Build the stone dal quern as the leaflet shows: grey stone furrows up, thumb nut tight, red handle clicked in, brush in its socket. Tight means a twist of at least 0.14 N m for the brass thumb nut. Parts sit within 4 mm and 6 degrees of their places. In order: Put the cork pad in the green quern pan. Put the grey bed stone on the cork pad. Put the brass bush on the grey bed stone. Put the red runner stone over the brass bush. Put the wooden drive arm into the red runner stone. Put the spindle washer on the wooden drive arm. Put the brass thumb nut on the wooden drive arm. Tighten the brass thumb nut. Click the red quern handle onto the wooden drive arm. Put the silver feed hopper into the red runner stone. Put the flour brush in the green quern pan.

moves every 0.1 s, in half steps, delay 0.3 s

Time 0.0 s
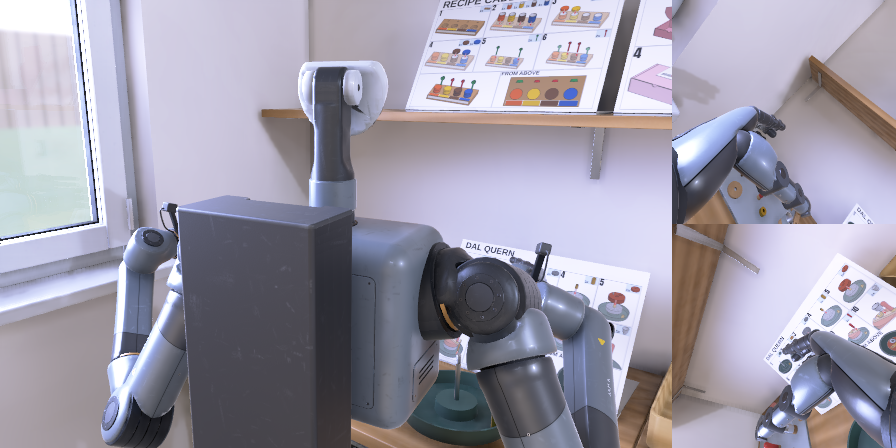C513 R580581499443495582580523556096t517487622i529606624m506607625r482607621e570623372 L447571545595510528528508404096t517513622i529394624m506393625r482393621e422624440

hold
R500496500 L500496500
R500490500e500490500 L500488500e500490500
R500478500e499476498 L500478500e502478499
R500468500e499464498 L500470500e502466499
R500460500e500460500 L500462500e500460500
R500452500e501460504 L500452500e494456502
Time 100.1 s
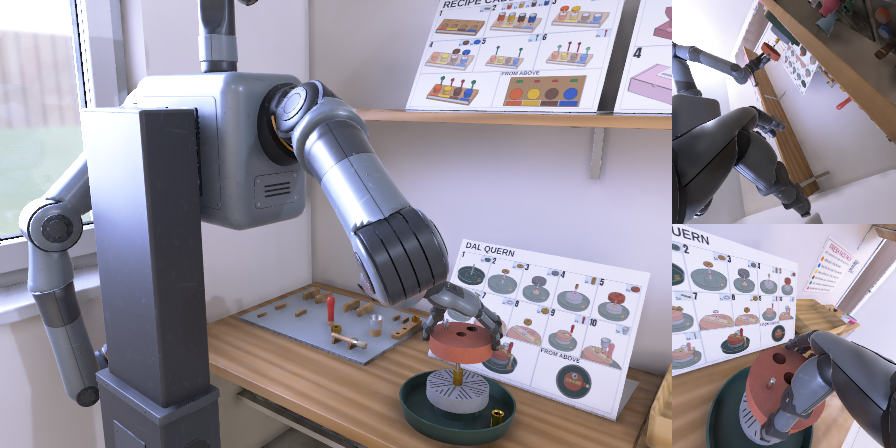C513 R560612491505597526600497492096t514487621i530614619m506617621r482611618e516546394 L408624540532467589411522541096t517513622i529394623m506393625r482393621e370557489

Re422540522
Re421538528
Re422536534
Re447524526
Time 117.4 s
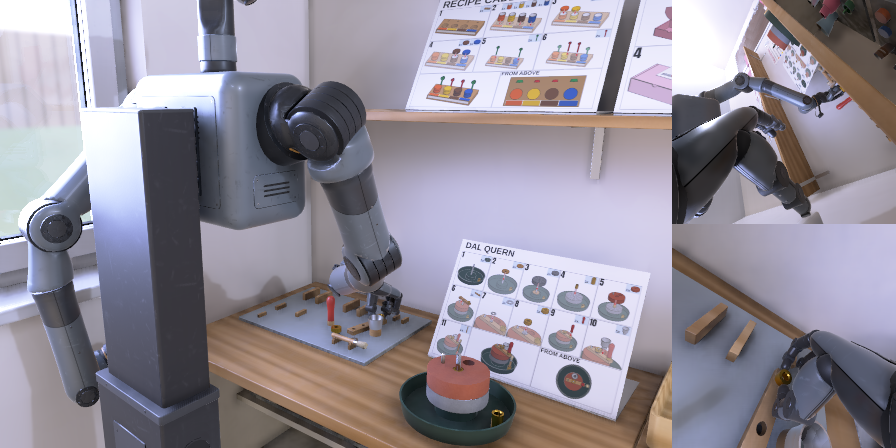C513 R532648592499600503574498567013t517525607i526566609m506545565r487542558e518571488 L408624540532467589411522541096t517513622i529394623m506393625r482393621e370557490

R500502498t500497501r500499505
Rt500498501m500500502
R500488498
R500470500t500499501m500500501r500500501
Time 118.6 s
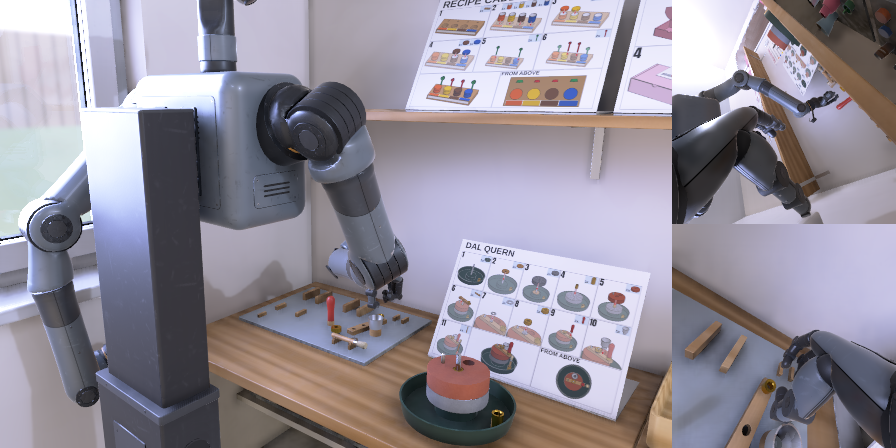C513 R532638591500600503574498567015t518524608i526568609m506544575r487540567e521572485 L408624540532467589411522541096t517513622i529394623m506393625r482393621e370557490

Rt499483512i502523507m500509519r500500510
Rt498463513i504540507m500539538r499518537
Rt500448499i505551495m500569533r495561545
Rt501459489i503534491m500577510r493579527
Rt501476486i502520490r494570499
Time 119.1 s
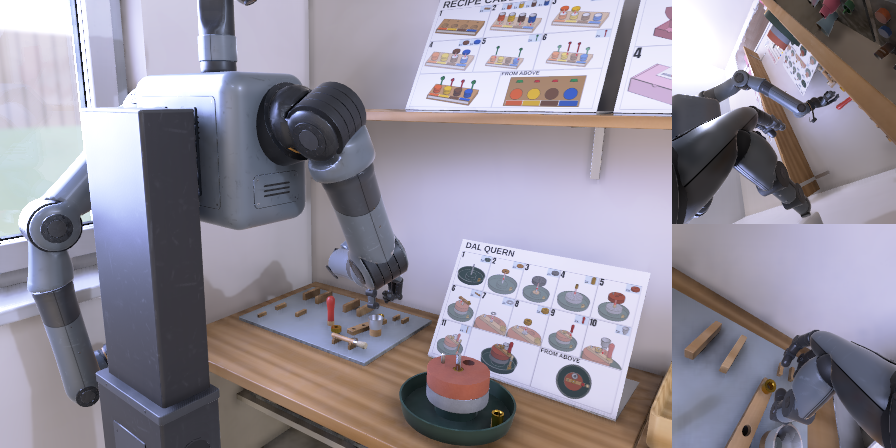C513 R532638591500600503574498567035t516514616i527584615m506548588r487540574e521572485 L408624540532467589411522541096t517513622i529394623m506393625r482393621e370557490

hold
Rt500496496r499514492
Rr500505497
Rt500501500i500499502m500498502r500500501
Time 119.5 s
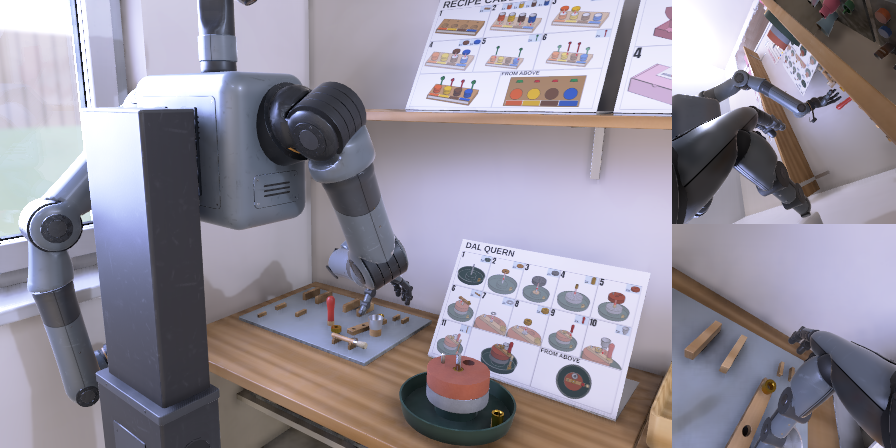C513 R532638592500600503574498567096t517466609i532628607m506629609r480622609e521572485 L408624540532467589411522541096t517513622i529394623m506393625r482393621e370557490

R498500500496492503500t500506505i499493507m500493507r501493507
R496498501490480503500t500510509i499488510m500488510r501488510
R498498500487472506500t500511508i498486510m500487509r501487509
R496498499487470506500t500512506i498486509m500486508r501487509
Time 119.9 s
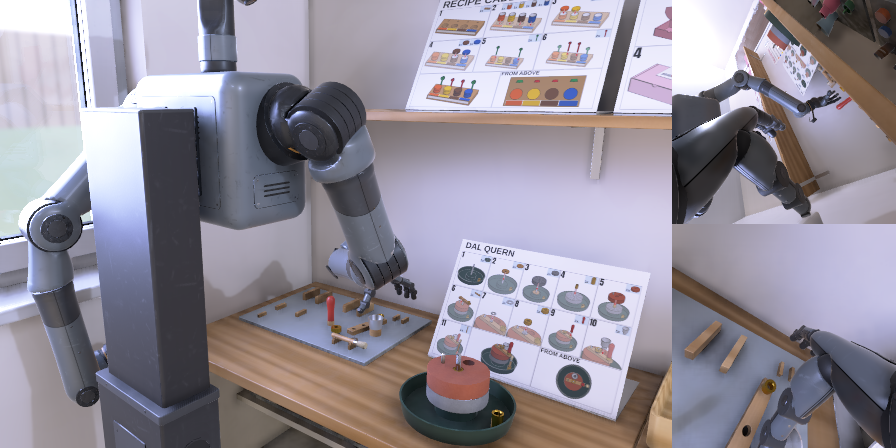C513 R532638591499600503574499568096t517464607i532629607m506630609r480630605e521572485 L408624540532467589411522541096t517513622i529394623m506393625r482393621e370557490

R496498499487468506500t500510505i499487508m500487508r501488507
R496498501485468506500t500506503i499488506m500489505r501488505
R496498501485468508500t500503502i499487504m500488503r501488502e523480519
R494498501485468508500t500503501i499489502m500488501r501490501
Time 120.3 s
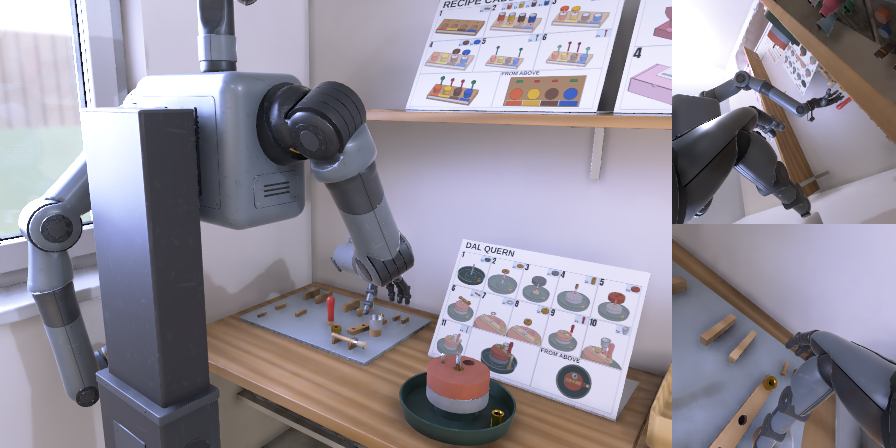C513 R531637591496600493558508581096t517478617i530613620m506613621r481614617e525570486 L408624540532467589411522541096t517513622i529394623m506393625r482393621e370557490

R494498501485468506500i499491500m500488500r501489500
R494498499485470506500t500506502i499490499m500489499r501488500
R494498499485470506500t500509503i499489500m500488500r501488500
R496498499487468506500t500510502i499488500m500488500r501488500
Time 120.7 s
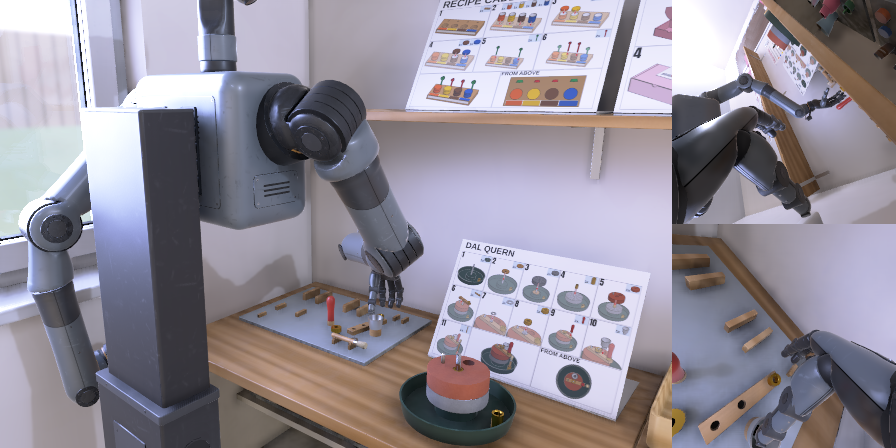C513 R530637591494598480536521591096t517484621i528597625m506598625r483599621e529565490 L408624540532467589411522541096t517513622i529394623m506393625r482393621e370557490

R496498499495468507500t500508501i499487500m500488500r501488500
R495498497503468508500t500510500i499494500m500494500r501494500
R495498497509468509500t500513500i500495500m500495500r500495500
R495498497513468508500t500513500m500496500r500497500
